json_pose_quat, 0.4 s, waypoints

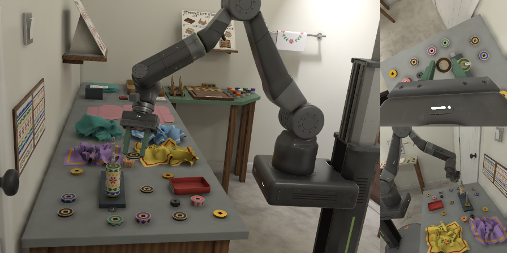R 605 130 176, 12 53 -84, 97 -23 0, 43. Base. Camera 530 1231 592, -8 -96 -28, -100 6 8
{"arm": {"position": [0.605, 0.130, 0.176], "rotation": [0.175, -0.754, -0.594, -0.219], "gripper": 0.043}, "base": [0.000, 0.000, 0.000]}

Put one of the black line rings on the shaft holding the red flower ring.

{"arm": {"position": [0.662, 0.115, 0.199], "rotation": [0.185, -0.727, -0.625, -0.214], "gripper": 0.033}}
